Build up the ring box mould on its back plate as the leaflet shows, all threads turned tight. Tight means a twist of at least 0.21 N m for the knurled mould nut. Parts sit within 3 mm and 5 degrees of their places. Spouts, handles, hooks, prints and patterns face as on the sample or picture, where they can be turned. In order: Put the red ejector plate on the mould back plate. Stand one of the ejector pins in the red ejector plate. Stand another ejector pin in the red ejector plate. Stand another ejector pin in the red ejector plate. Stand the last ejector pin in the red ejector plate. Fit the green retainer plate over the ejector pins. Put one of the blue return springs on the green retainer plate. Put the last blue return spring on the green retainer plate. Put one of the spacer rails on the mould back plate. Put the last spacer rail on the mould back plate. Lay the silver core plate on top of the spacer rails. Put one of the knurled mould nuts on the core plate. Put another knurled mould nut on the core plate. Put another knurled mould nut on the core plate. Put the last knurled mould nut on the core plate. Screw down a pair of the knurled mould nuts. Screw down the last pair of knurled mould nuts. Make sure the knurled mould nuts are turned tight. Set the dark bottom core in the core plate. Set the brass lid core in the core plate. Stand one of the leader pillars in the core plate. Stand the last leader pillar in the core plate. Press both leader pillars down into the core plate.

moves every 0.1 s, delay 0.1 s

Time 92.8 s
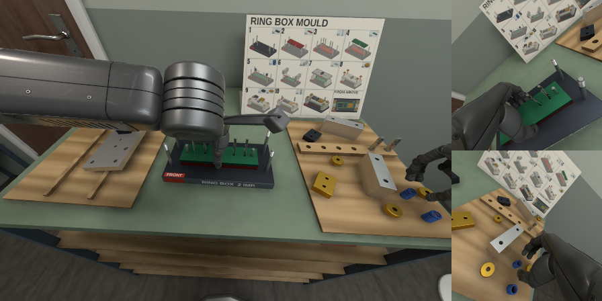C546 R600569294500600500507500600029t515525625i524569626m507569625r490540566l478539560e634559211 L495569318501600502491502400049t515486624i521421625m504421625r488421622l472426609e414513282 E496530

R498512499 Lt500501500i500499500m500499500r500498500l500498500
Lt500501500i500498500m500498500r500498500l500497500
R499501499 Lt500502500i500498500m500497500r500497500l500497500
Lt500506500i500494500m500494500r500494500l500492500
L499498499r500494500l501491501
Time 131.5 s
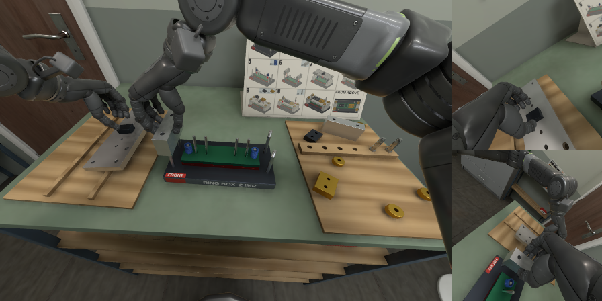C546 R468549316500600504400500502024t515527624i521567625m504567625r487566622l473565609e565516295 L428562341517598509494510401032t515477624i521430625m504430625r488429622l473427609e371533250 E496530

hold
hold
R501500499e499499499
R501502499e500500500
R502502499e500500500
hold
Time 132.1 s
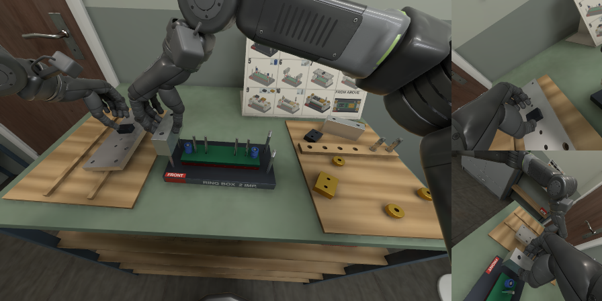C546 R468549316500600503400500502024t515527624i521567625m504567625r487566622l473565609e565515295 L428561341517598509494510401032t515477624i521430625m504430625r488429622l473427609e371532250 E496530

hold
hold
hold
R501496499
R502491498501500501500
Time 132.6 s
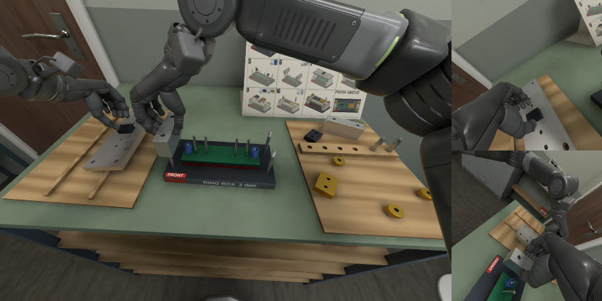C546 R468550316500600503400500502024t515527624i521567625m504567625r487566622l473565609e565515295 L428562341517598509494510401032t515477624i521430625m504430625r488429622l473427609e371532250 E496530

R502491498
hold
hold
hold
R501501499
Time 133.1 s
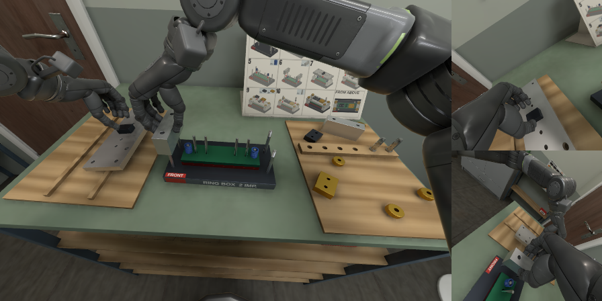C546 R468548316500600504400500502024t515527624i521567625m504567625r487566622l473565609e566515295 L428561341517598509494510401032t515477624i521430625m504430625r488429622l473427609e371532250 E496530

R501504499
hold
R501502499
hold
hold
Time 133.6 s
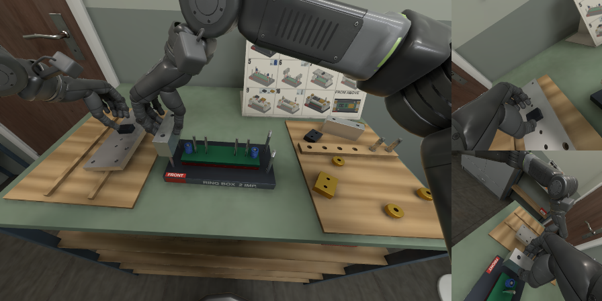C546 R468549316500600504400500502024t516527624i521567625m504566625r487566622l473565609e566515295 L428561341517598509494510401032t515477624i521430625m504430625r488429622l473427609e371533250 E496530

R501497500499500500500
R501496500497500500500
R500494500497500500500
R500494499497500500500
hold
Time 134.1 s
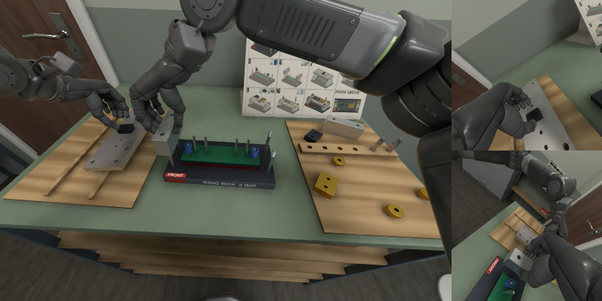C546 R468548316500600499400500502024t516527624i521567625m504566625r487566622l473565609e565516295 L428561341517598509494510401032t515477624i521430625m504430625r488429622l473427609e371532250 E496530

R501496498t500521493i500488496r500496499
hold
hold
R501501499
R501503499
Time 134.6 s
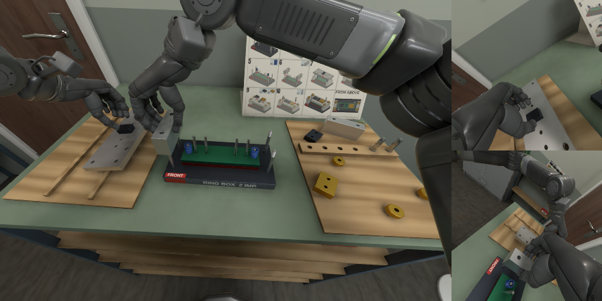C546 R468549316500600499400500502024t515527624i521567625m504566625r487565622l473565609e565516296 L428561341517598509494510401032t515477624i521430625m504430625r488429622l473427609e371532250 E496530

R502503499
hold
hold
hold
R501498499
R501495499
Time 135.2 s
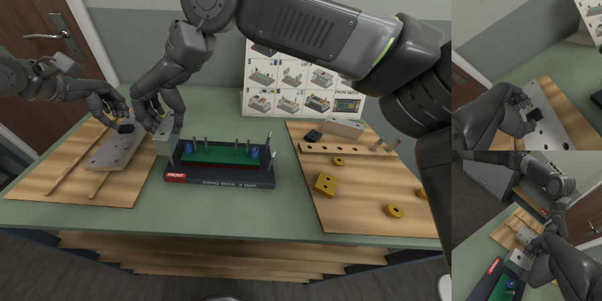C546 R468549317500600500400500502024t515527624i521567625m504566625r487565622l473565609e565516296 L428562341517598509494510401032t515477624i521430625m504430625r488429622l473427609e371533250 E496530

hold
hold
hold
hold
R502500499
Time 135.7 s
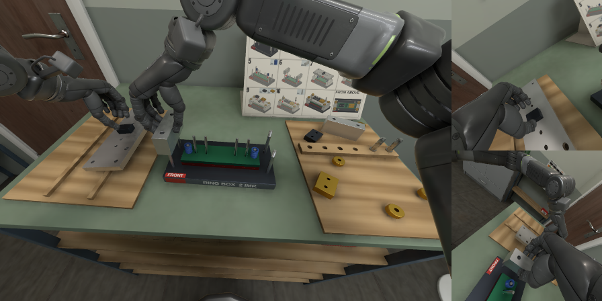C546 R468548316500600499400500502024t515527624i521567625m504566625r487565622l473565609e565516296 L428561341517598509494510401032t515477624i521430625m504430625r488429622l473427609e371532250 E496530

R502503499
hold
R501500499
hold
hold
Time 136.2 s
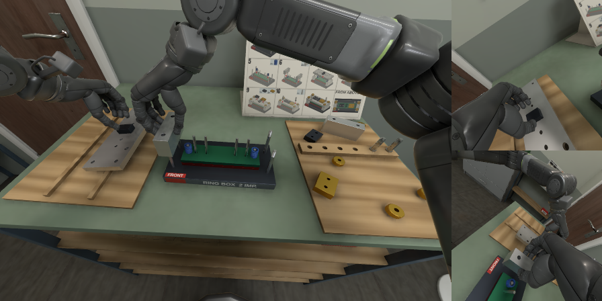C546 R468550316500600499400500502024t515527624i521567625m504566625r487565622l473565609e565517296 L428561341517598509494510401032t515477624i521430625m504430625r488429622l473427609e371532250 E496530

R501507499
R501516499m500494498r501495498e502506502
R501522500
R501521499
R501519499
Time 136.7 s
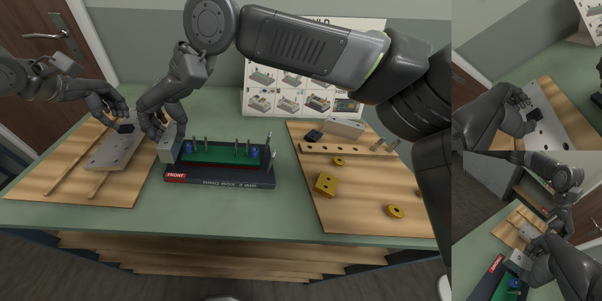C546 R468557317500600499400500502024t515527624i521567625m504566625r488565621l473565609e566520297 L428561341517598509494510401032t515477624i521430625m504430625r488429622l473427609e371532250 E496530

R501516499
R501511499
R501507499501500500500
R501503499
hold
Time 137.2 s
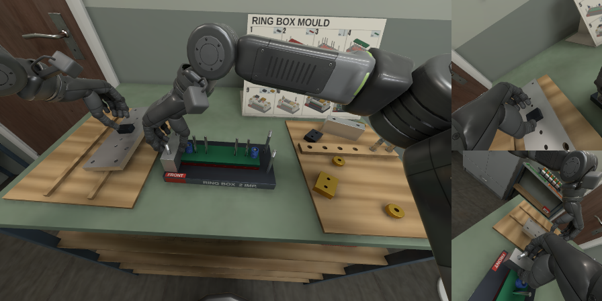C546 R468563317500600500400500502024t515527624i521567625m504566625r488565621l473565609e567523298 L428561341517598509494510401032t515477624i521430625m504430625r488429622l473427609e371532250 E496530

hold
R502501499t499516496i500491498m500496499r500497499
Rt500506499i500497500m500498500r500499500
Rt500499500i500501500m500501500r500501500l500501500
R501501499t500499500i500501500m500501500r500501500l500502500
Rt500498500i500502500m500502500r500502500l500503500
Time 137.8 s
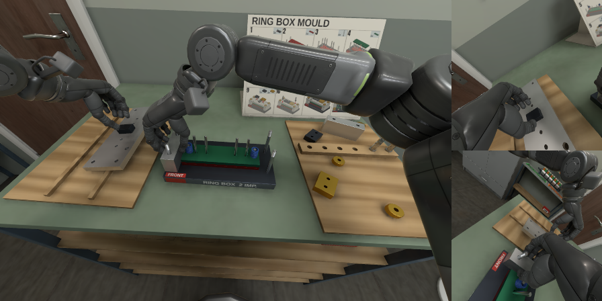C546 R468564317500600500400500502027t516525624i522568625m504568625r488566622l473566609e567523298 L428561341517598509494510401032t515477624i521430625m504430625r488429622l473427609e371533250 E496530

Rt500497500i500502500m500502500r500502500l500503500
Rt499497500i500502500m500503500r500503500
Rt498497500r500502500
R501497500t498496500i500499500l500501500
R501487500
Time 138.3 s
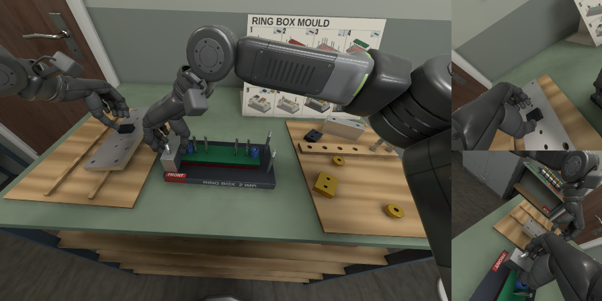C546 R468564317500600500400500502031t517524624i522570625m504571625r488569622l473568609e567523298 L428561341517598509494510401032t515477624i521430625m504430625r488429622l473427609e371533250 E496530

R503474500e498487496
R509461501t497497500
R517457503500501500500t499498500r500502500l500502500
R522468504500507500500t500501500i500501500l500505500
R524483505501514501500r500502500
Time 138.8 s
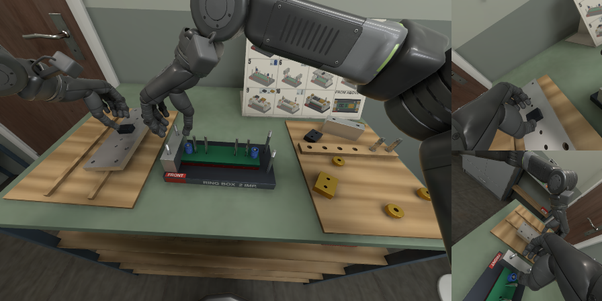C546 R474548319500600500400500508034t515521624i522570625m504571625r487571622l473572609e569516295 L428561341517598509494510401032t515477624i521430625m504430625r488429622l473427609e371533250 E496530

R529495507502518501500i499502500e528489488
R534499508502520501500e534490485
R539500509501520501500e536492483
R542499509502520501500
R543502510502520501500
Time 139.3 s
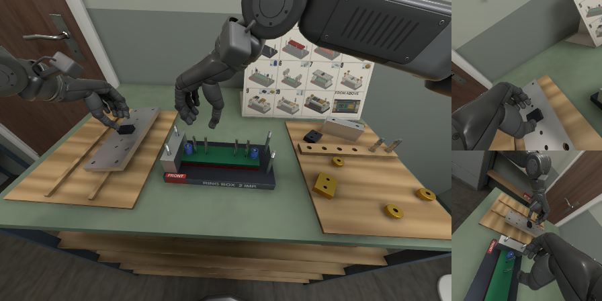C546 R490548323499600503407498538034t515522624i521571625m504571625r487572622l473574609e586512287 L428562341517598509494510401032t515477624i521430625m504430625r488429622l473427609e371533250 E496530

R542501511502520501500
R543501510501520501500
R543501509501520500500e527498480
R542501509502520500500e526498479
R542501510502520500500e524500480
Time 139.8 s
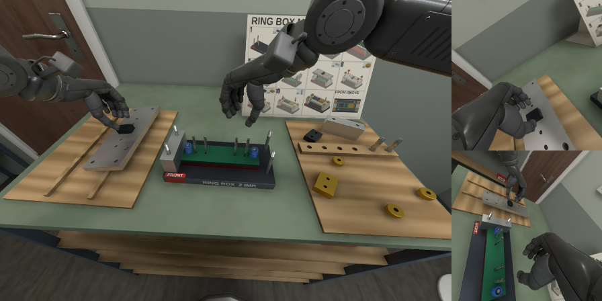C546 R511549328499600506426495567034t515522624i521571625m504571625r487572622l473574609e601511277 L428561341517598509494510401032t515477624i521430625m504430625r488429622l473427609e371533250 E496530

R542502510502520501500e522503482
R543501511502520501500
R542501510502520501500
R542502510501520500500
R542502510501520500500
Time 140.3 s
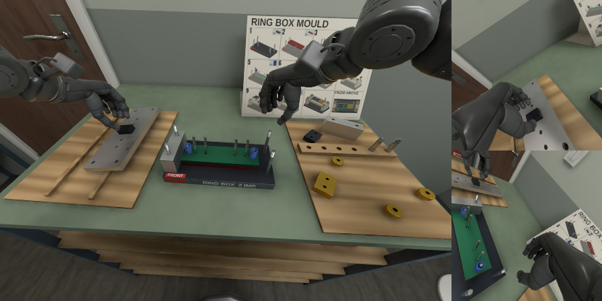C546 R532550334500600509454491588034t515522624i521571625m504571625r487572622l473574609e611514269 L428562341517598509494510401032t515477624i521430625m504430625r488429622l473427609e371533250 E496530

R542501510501520500500e513504486
R542500510502520501500e512504486
R542500510502520501500e511504487
R541501510502520500500
R542501510502521500500
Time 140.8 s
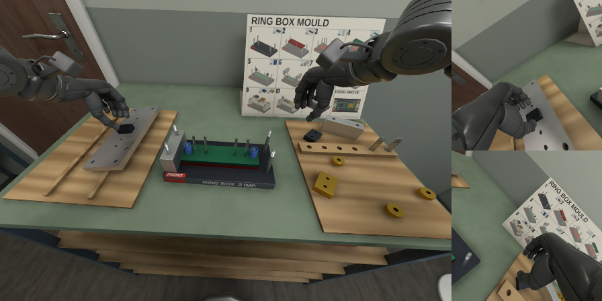C546 R555551340502599512490488599034t515522624i521571625m504571625r487572622l473574609e618517262 L428561341517598509494510401032t515477624i521430625m504430625r488429622l473427609e371533250 E496530

R542502510502520500500
R542501511502520501500
R541501511502520501500e504503495
R540501510502520501500
R536501508501520500500
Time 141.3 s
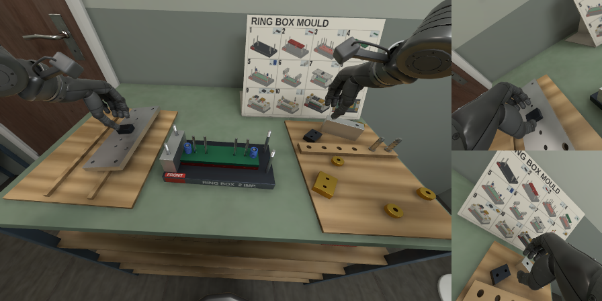C546 R575552346505599514525485596034t515522624i521571625m504571625r487572622l473574609e621520258 L428561341517598509494510401032t515477624i521430625m504430625r488429622l473427609e371533250 E496530

R531502507501519500500
R528505507501517500500
R527509507501513500500
R521516504501507500500
R512520502e504508498
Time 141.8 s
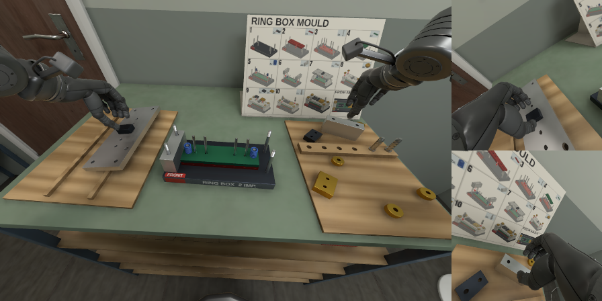C546 R588556349507599513545485588034t515522624i521571625m504571625r487572622l473574609e622522258 L428561341517598509494510401032t515477624i521430625m504430625r488429622l473427609e371533250 E496530

R504515500e502504499
hold
R499500499
hold
R500499499
hold
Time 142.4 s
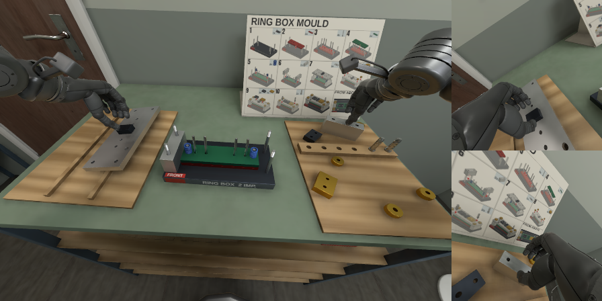C546 R589561349507599514545484588034t515522624i521571625m504571625r487572622l473574609e623524257 L428562341517598509494510401032t515477624i521430625m504430625r488429622l473427609e371533250 E496530

hold
R499499499
hold
R499499499
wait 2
R497506498t500495500i500505500m500505500r500505500l500505500
R496512498
R497515499
R499510499m500502500
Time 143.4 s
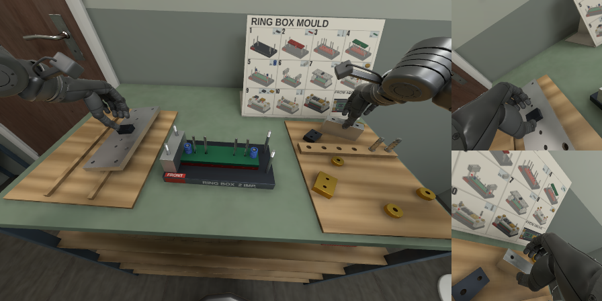C546 R588565349507599514545484588043t515518624i521576625m504575625r487576622l472578609e623525258 L428562341517598509494510401032t515477624i521430625m504430625r488429622l473427609e371533250 E496530

R499505499
R500501499
hold
hold
Rt500506500i500495500m500494500r500494500l500494500
Rt500511500i500489500m500489500r500489500l500489500
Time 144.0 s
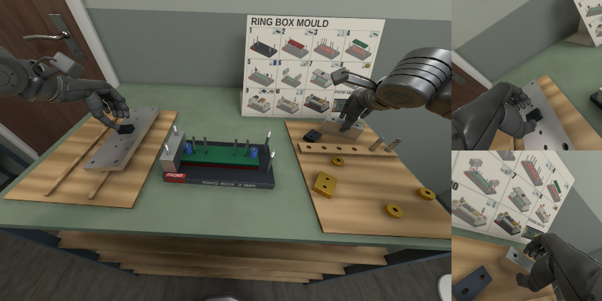C546 R587566349507599514545484588042t515518624i521575625m504575625r487576622l472577609e623526258 L428562341517598509494510401032t515477624i521430625m504430625r488429622l473427609e371533250 E496530

Rt500512500i500489500m500488500r500488500l500488500
Rt500501500i500499500m500499500r500495500l500495500
Rt501507498i500498499m500500499r500498499l500498500
Rt502517495i500494498m500498498r500497499
Rt502522493i500490497m500495498r500496499
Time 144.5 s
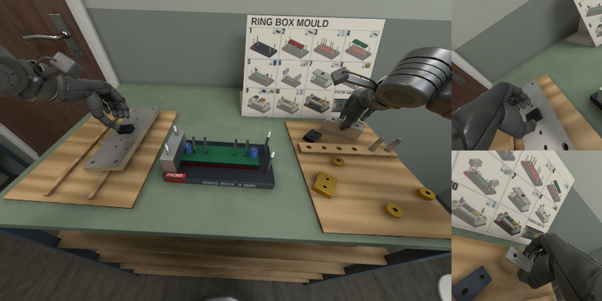C546 R587566349507599514545484588026t515527624i521568625m504568625r487567622l472567609e623526258 L428562341517598509494510401032t515477624i521430625m504430625r488429622l473427609e371533250 E496530

Ri500490497
Rt501521494i500487497m500493498r501496499l500498500
hold
Rr501496499
hold
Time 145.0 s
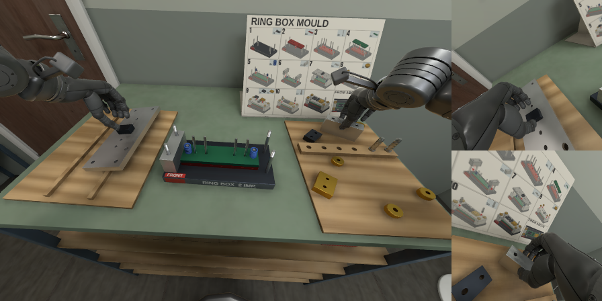C546 R588566349507599514545484588025t516528624i521568625m504567625r488566622l472565609e623526258 L428561341517598509494510401032t515477624i521430625m504430625r488429622l473427609e371533250 E496530

hold
R499497498
R499493498
R496486497
R493479496501499500500
R487480492500495500500e498491498
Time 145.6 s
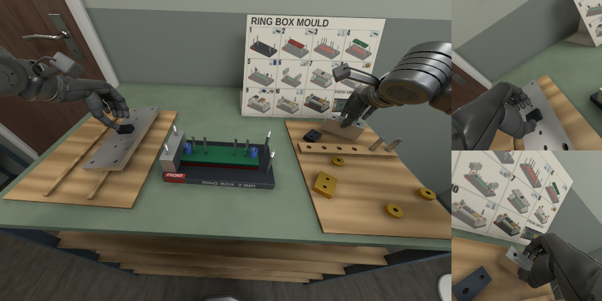C546 R586563348507599514545484588025t516527624i521567625m504567625r488566622l472565609e623524258 L428561341517598509494510401032t515477624i521430625m504430625r488429622l473427609e371533250 E496530

R485483490500490500500
R485487491500485500500
R487491492500482500500t499521493
R486492491500480500500
R484491490500480500500
